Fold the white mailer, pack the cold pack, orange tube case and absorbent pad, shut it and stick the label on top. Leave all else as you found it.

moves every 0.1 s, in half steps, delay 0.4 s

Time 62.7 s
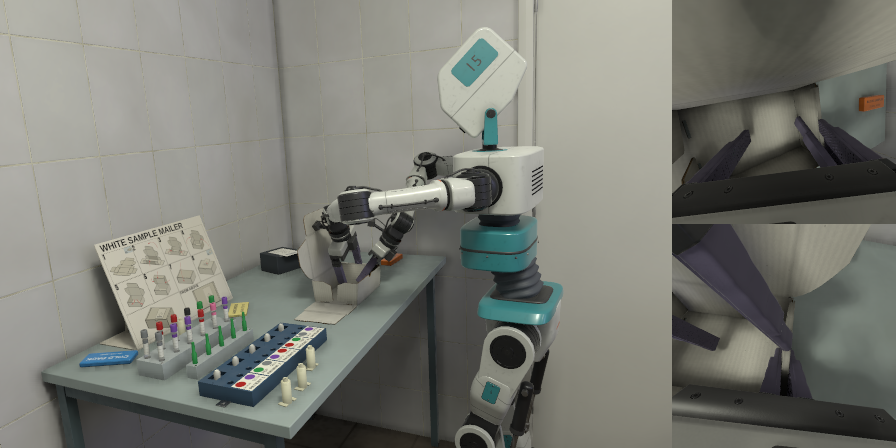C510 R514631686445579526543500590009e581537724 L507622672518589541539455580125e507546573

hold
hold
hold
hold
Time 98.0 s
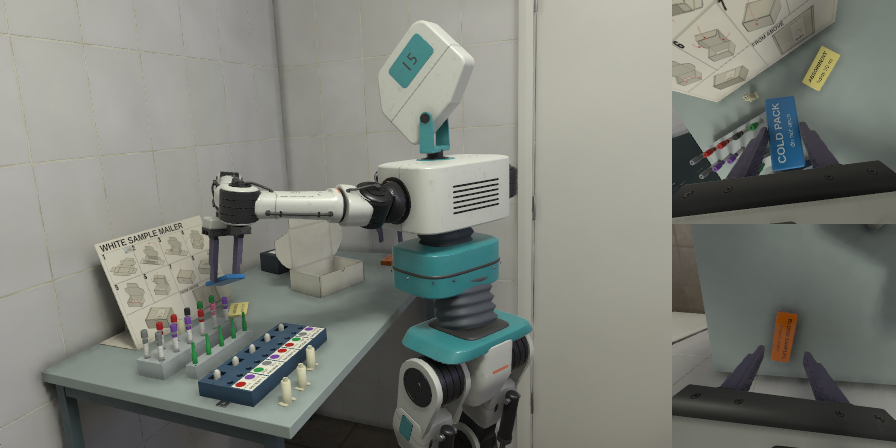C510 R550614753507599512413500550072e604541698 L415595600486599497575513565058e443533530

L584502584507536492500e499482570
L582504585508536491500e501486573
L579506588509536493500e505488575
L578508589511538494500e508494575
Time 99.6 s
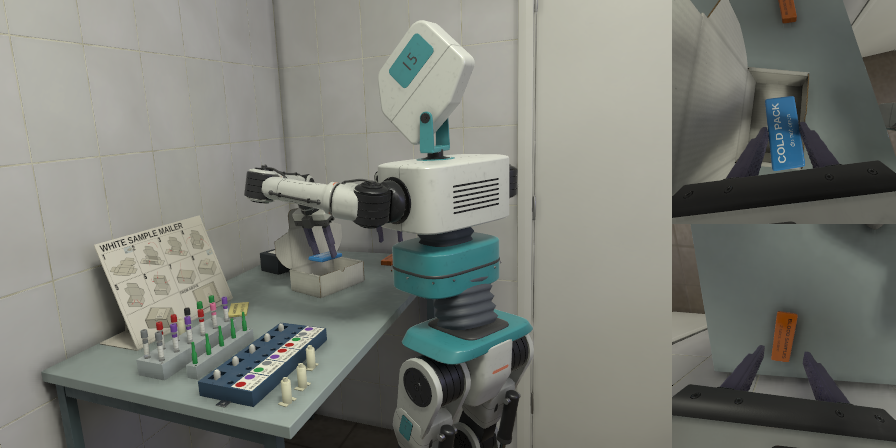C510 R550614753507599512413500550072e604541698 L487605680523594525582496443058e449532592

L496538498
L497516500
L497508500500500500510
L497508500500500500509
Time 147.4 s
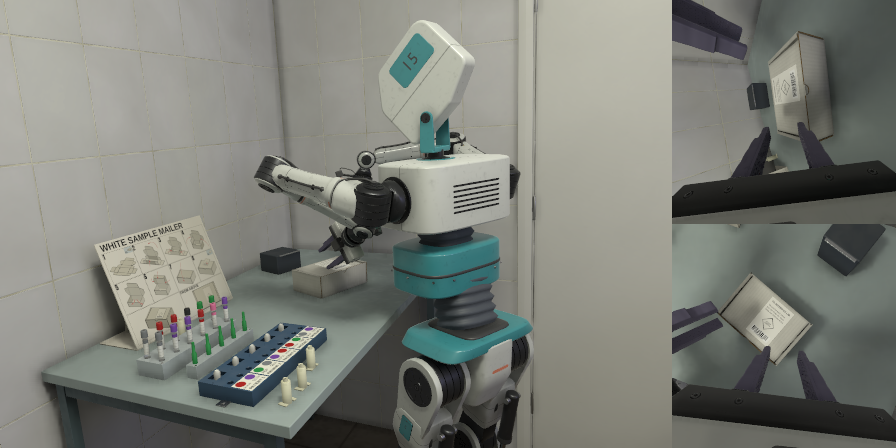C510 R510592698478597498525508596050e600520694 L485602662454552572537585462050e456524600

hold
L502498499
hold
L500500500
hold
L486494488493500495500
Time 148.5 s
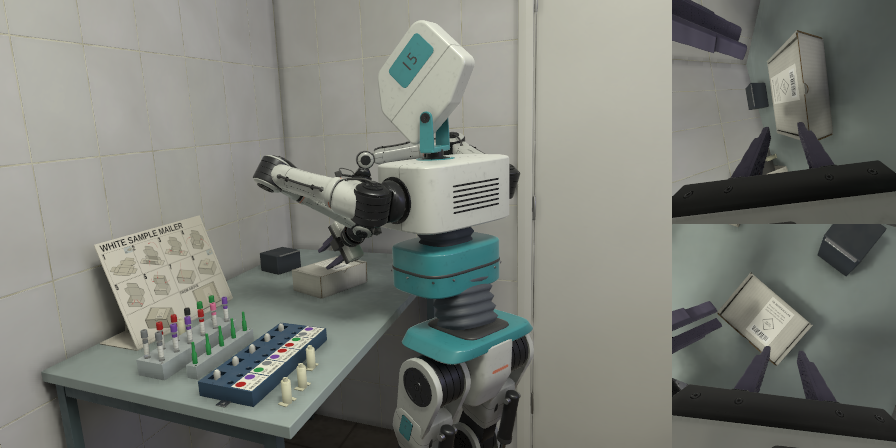C510 R510592698478598498525508596050e599519694 L484601661455555571538583460050e454523597

L460472462480500480500e491518408
L481488482
L496500495497500500500
L500502500
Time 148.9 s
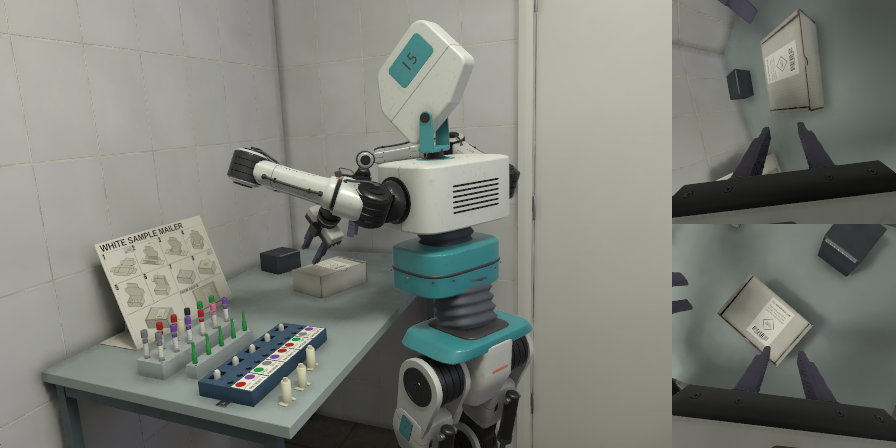C510 R510592697478597498525508596050e599519694 L472594650466574558552566446050e444516563

hold
hold
hold
hold
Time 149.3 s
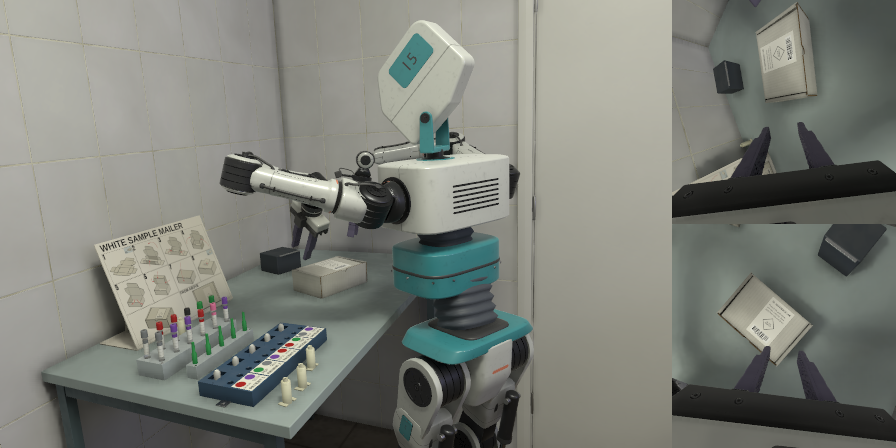C510 R510592698478598498525508596050e599520694 L467591645474582551557556440050e442519551

hold
hold
hold
hold
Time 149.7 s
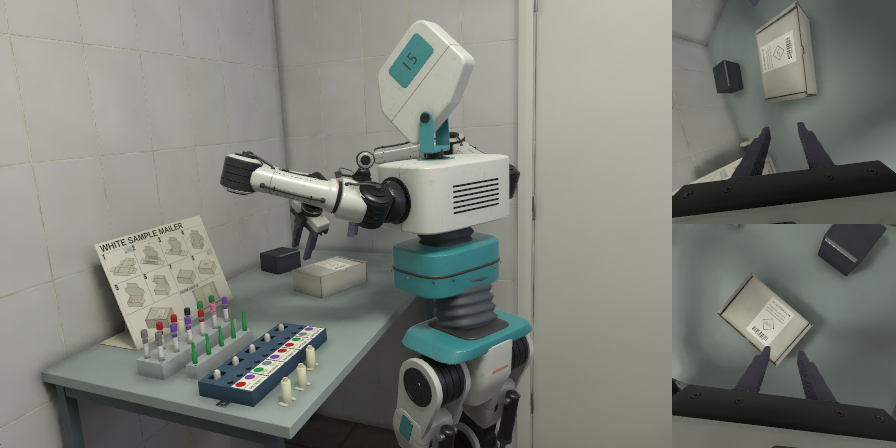C510 R510592698478598498525508596050e599520694 L467591645473582551557556440050e442519551

hold
hold
hold
hold
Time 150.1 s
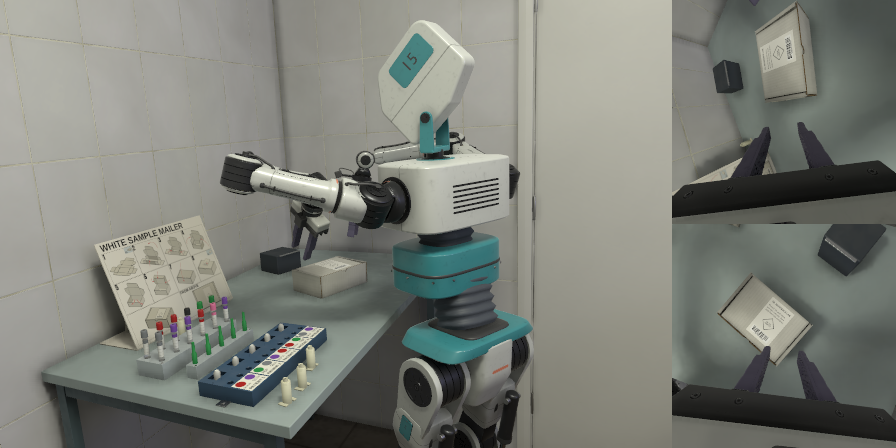C510 R510592698478598498525508596050e599520694 L467591645473582551557556440050e442519551

hold
hold
hold
hold
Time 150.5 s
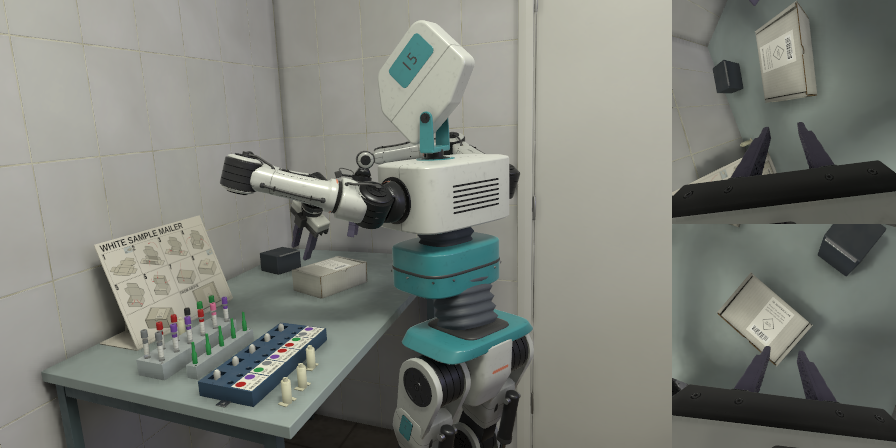C510 R510592698478598498525508596050e599520694 L467591645473582551557556440050e442519551

done
